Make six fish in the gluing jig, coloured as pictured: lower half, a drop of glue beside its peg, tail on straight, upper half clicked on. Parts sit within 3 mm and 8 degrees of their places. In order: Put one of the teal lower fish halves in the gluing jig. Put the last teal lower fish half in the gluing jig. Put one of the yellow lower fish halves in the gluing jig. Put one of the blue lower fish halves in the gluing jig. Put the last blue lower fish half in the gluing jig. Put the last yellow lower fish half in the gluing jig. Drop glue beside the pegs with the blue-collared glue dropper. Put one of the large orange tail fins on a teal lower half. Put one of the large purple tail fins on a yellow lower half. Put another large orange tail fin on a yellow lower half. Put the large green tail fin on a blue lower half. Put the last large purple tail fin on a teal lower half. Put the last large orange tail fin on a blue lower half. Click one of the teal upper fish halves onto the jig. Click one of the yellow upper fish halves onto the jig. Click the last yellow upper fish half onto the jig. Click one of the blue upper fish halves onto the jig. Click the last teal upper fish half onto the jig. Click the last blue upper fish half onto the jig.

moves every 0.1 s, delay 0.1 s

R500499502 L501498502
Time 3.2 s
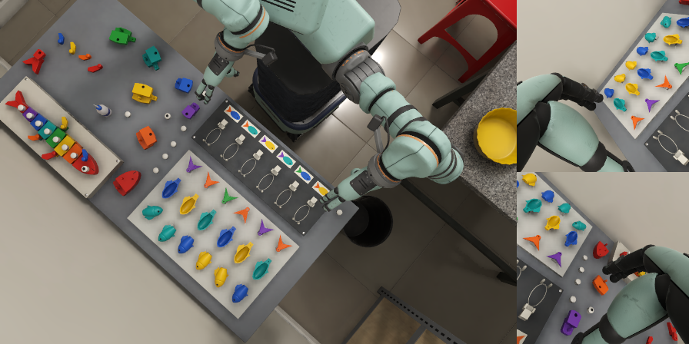C584 R477693322500600500425500434080t513490603i518589604m503590605e444663391 L544676261499600500575500566081t513510603i518411604m503410605e606690279

R501496502 L501495503
R502489503e506486506 L502490504e503491503
R502482504499500501500e510474511 L503483504499500501500e508482506
R503476504e511469512 L505476505e511474508
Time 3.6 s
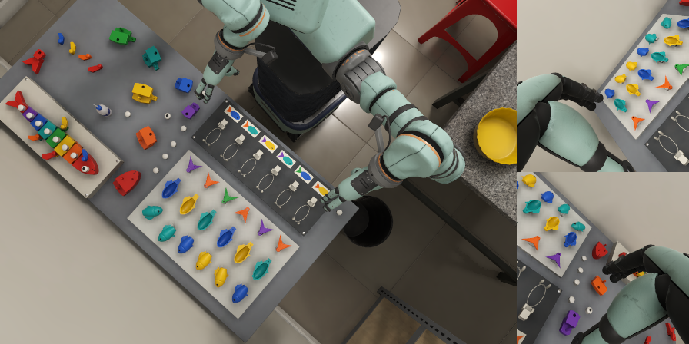C584 R477690322500600500425500434080t513490603i518589604m503590605e445661393 L544673261499600500575500566081t513510603i518411604m503410605e607688279

R503474503e511469510 L504473505e510469510
R500472502e512469510 L501471503e509465512
R498475501e509473508 L500475501e509468511
R499479501e507476506 L499479501e509472509
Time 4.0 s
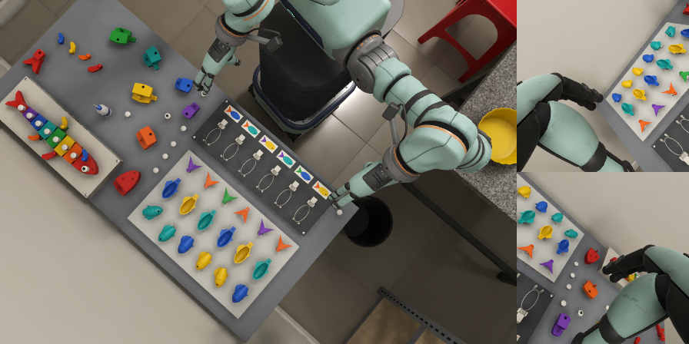C584 R478678323499600499425499434080t513490603i518589604m503590605e451645399 L546661263499600500575501566081t513510603i518411604m503410605e611674284

R500480501e507476505 L500480501e509472509
R500479501e507476505 L501478501e509471510
R500479501e507477504 L500478502e508470510
R500480501e506478504 L500479502e508470510
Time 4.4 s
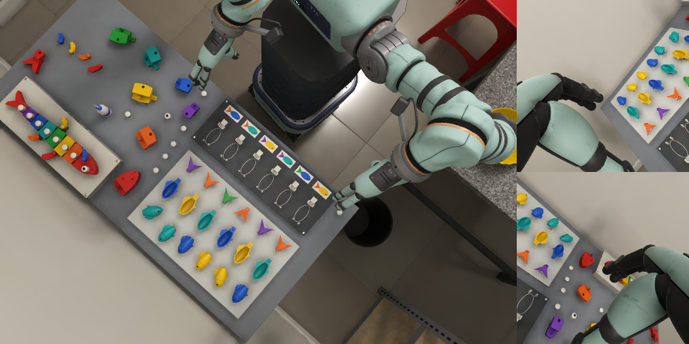C584 R478669323499600500425499434080t513490603i518589604m503590605e455634402 L546652262499600500575501566081t513510603i518411604m503410605e615661288

R499481501e506478503 L500480501e508470510
R499480501e507478504 L499480501e508468511
R499480501e507478503 L499480501e507468512
R499480501e507478503 L499479501e506467513
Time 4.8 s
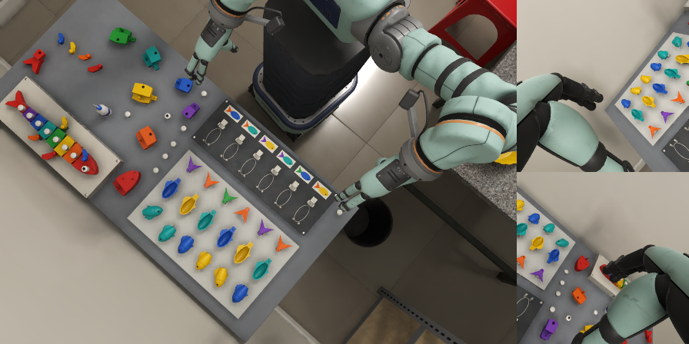C584 R477661322499600500425499434080t513490603i518589604m503590605e458623404 L545644262499600500575501566081t513510603i518411604m503410605e618647293

R499480501e507478503 L499480500500500500500e505466513
R498483501e506480502 L499483500e505468512
R498489500500500499500e504483500 L499489501500500500500e505473510
R499496500e502491499 L499495501e503483507
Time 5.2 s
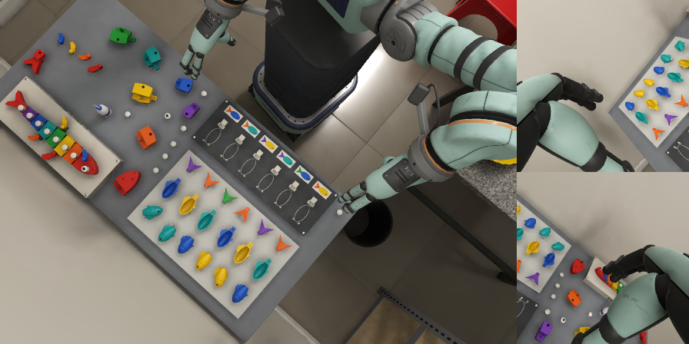C584 R477654322499600500425499434080t513490603i518589604m503590605e461614405 L545636262499600500575501566081t513510603i518411604m503410605e621633299

L499499500
L499499500500500500500
hold
L501496503
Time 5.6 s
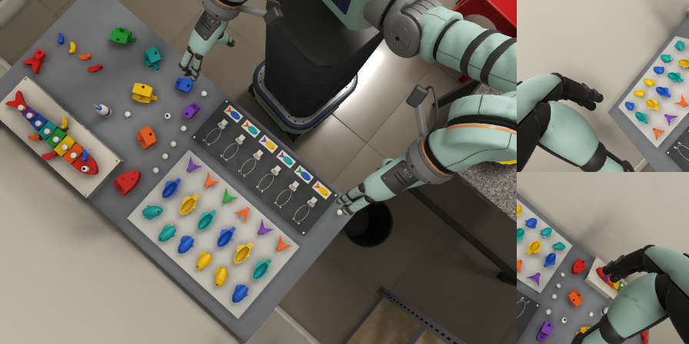C584 R476654321500600500425500434080t513490603i518589604m503590605e462611405 L544637261500600500575500566081t513510603i518411604m503410605e622628301

R501497503
hold
Li501500500
Li502500500m501500500
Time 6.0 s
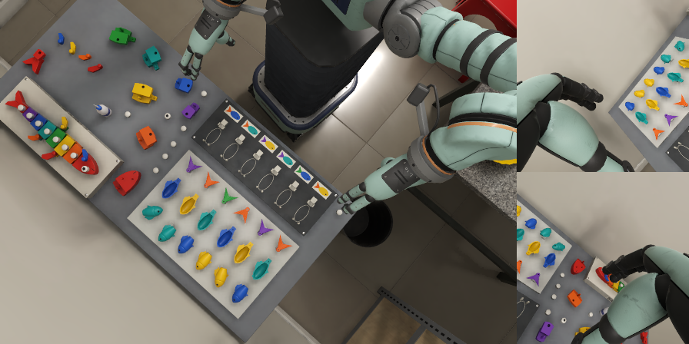C584 R477654322500600500425500434080t513490603i518589604m503590605e462611406 L545636261500600500575500566081t513510603i518411604m503410605e622628301

Lm502500500
hold
hold
hold
hold
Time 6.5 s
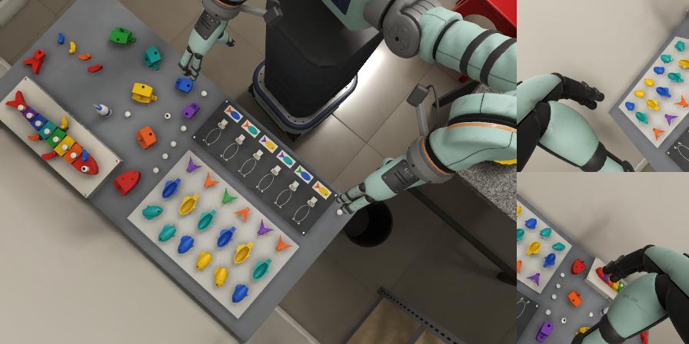C584 R477654322500600500425500434080t513490603i518589604m503590605e462611406 L545636261500600500575500566081t513510603i520411604m505410605e622628301

hold
hold
Ri501500500
Ri502500500m501500500
Rm502500500
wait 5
L502501500500501500500
L505510495501504500500
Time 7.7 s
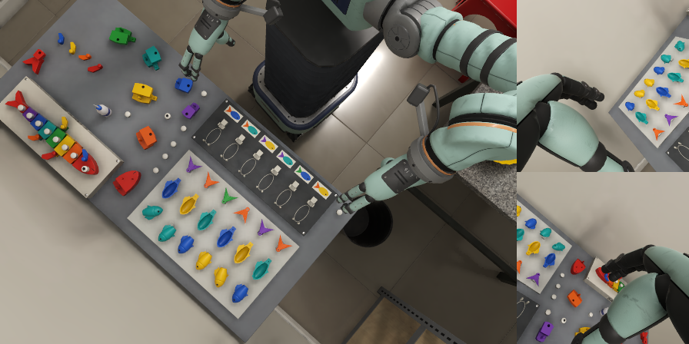C584 R477654322500600500425500434080t513490603i520589604m505590605e462611406 L545636261500600500575500566081t513510603i520411604m505410605e622628301

L508524487503509499500e505520488
L507541482504515499500e506529483
L500556483505522499500e503541476
L486570490505530499500e493550470
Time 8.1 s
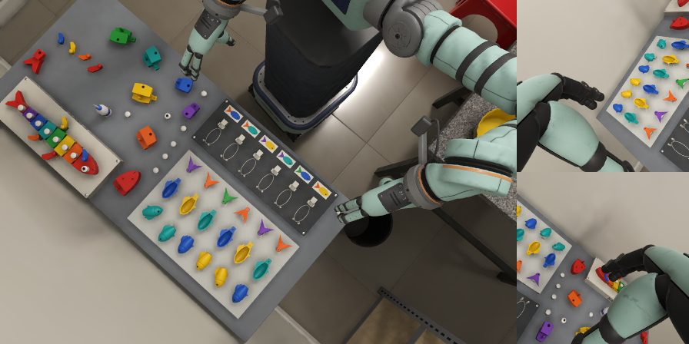C584 R477654322500600500425500434080t513490603i520589604m505590605e462611405 L547651255501600505586497551081t513510603i520411604m505410605e624638296

L468578502505537500500e481553468
L451578519503543502500e467555467
L438572537500547503500e455550470
L435562550498548504500e447540476
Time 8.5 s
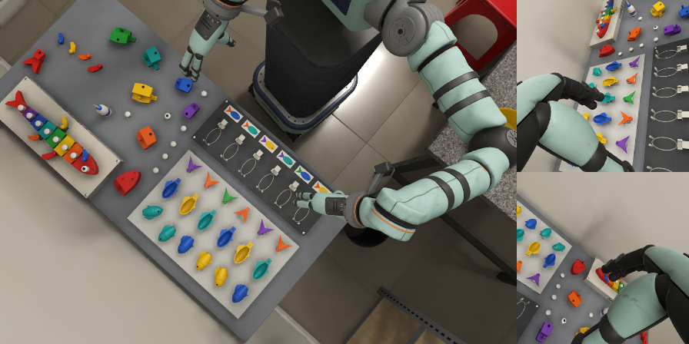C584 R477654321500600500425500434080t513490603i520589604m505590605e462611406 L530685258504599509600496494081t513510603i520411604m505410605e616660282

L440550558497546505500e445532483
L451537557496540505500e448521489
L465525547496531505500e460514495
L479514532498520504500e473508498
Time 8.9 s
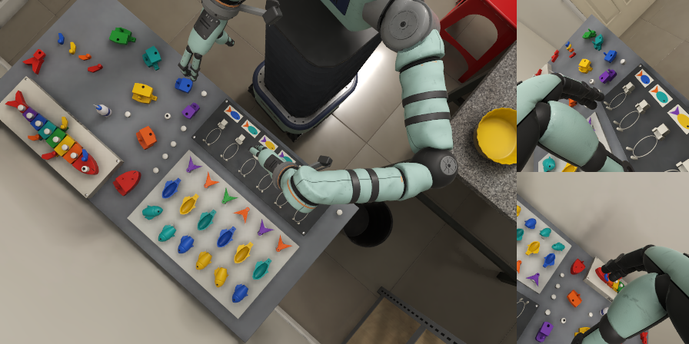C584 R476654322500600500425500434080t513490603i520589604m505590605e462611406 L507705278503600503579499439081t513510603i520411604m505410605e593674273

L491505516499509502500
hold
L501498501500500500500
hold
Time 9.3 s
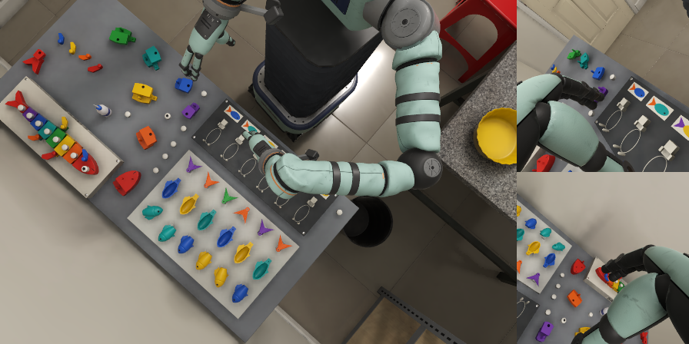C584 R477654322500600500425500434080t513490603i520589604m505590605e462611406 L501709287500600500566500425081t513510603i520411604m505410605e586676273

hold
hold
hold
L501496502
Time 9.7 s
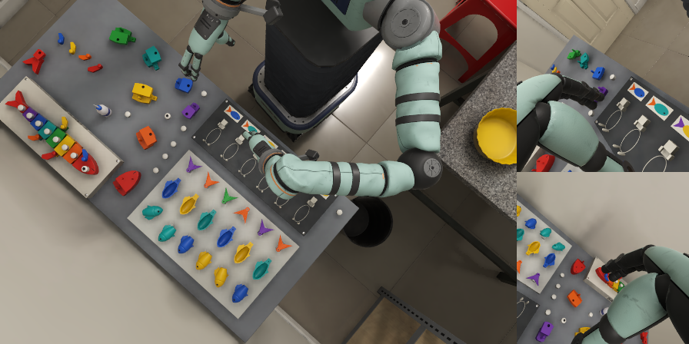C584 R476654322500600500425500434080t513490603i520589604m505590605e462611406 L501709286500600500566500425081t513510603i520411604m505410605e586676273

hold
hold
hold
hold
R502500502500500498500
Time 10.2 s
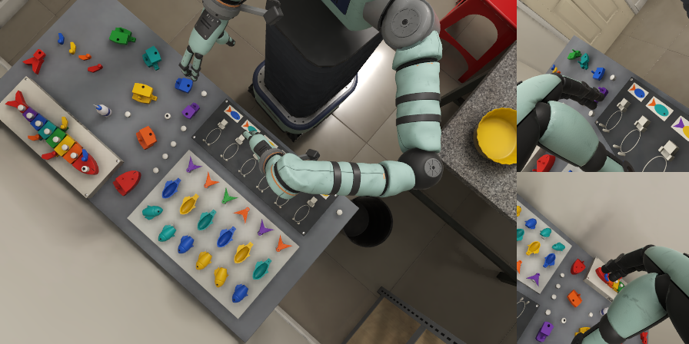C584 R477654322500600500425500434080t513490603i520589604m505590605e462611406 L502708287500600500566500425081t513510603i520411604m505410605e586676273

R506503501500500494500 L500498502
R509507501500500490500e496505498
R513510501500501486500e495505499
R518511501500502481500e492508498
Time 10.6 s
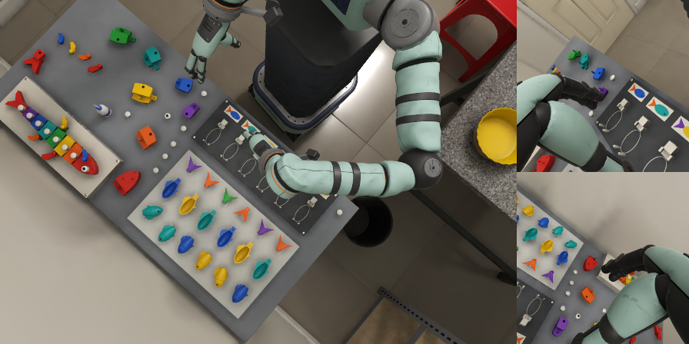C584 R480656321511599500425508434080t513490603i520589604m505590605e461612405 L501708287500600500566500425081t513510603i520411604m505410605e586676273

R523511502500502476500e489511498
R527510502500503472500e487514498
R530507501501505467500e486515498
R532502500502508462500e485517498
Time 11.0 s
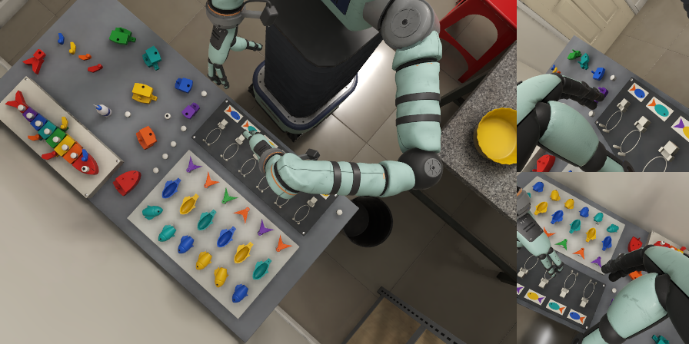C584 R492661321547588500431537438080t513490603i520589604m505590605e456616405 L501708287500600500566500425081t513510603i520411604m505410605e586676273

R534494499502511459500e484519499
R532487498504514455500e482522501
R527478496506516451500e482524500
R518470493509519448500e482525501
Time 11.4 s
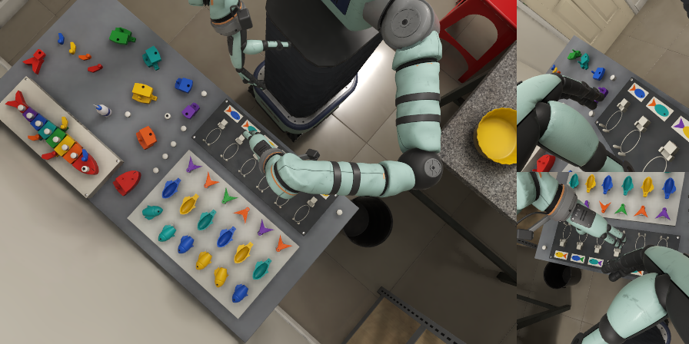C584 R508657320590543490458577452080t513490603i520589604m505590605e450623405 L502708287500600500566500425081t513510603i520411604m505410605e586676273

R507465490512521446500e481527504
R494462486515523444500e481529505
R479463482519525442500e482530506
R463468479523525440500e483532506
